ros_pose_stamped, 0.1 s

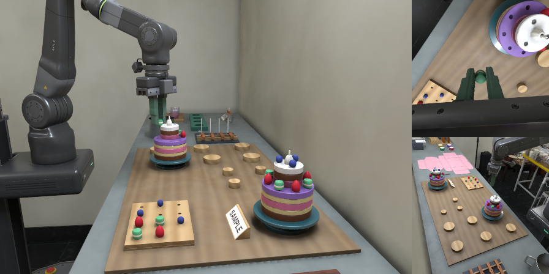R 428 -255 179, 0 0 -100, 73 69 0, 17. Base. Camera 423 -1140 357, 15 96 -25, 99 -16 0
pose: {position: {x: 0.4284, y: -0.2553, z: 0.1788}, orientation: {x: -0.395, y: -0.919, z: 0.002, w: 0.000}}
gripper: {position: 0.0168}
base: {forward: 0.0000, left: 0.0000, turn_left: 0.000}

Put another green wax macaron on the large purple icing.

pose: {position: {x: 0.4295, y: -0.2059, z: 0.1993}, orientation: {x: -0.395, y: -0.919, z: 0.000, w: 0.002}}
gripper: {position: 0.0109}
base: {forward: 0.0000, left: 0.0002, turn_left: 0.000}
